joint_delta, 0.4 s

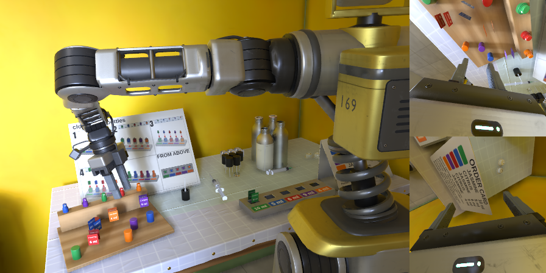R joints 36 57 -33 114 58 -87 -62, 467 -290 981, 37 7 -93, 91 17 37, 110. L joints 65 97 -95 89 -72 67 -126, 266 528 891, -7 -24 -97, 93 -36 2, 43. Torso joints 474. Base. Camera -532 367 1293, 94 -9 -31, -11 -99 -4

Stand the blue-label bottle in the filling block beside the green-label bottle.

R500501500500500500500500 L463442478305542497267503 B500500500
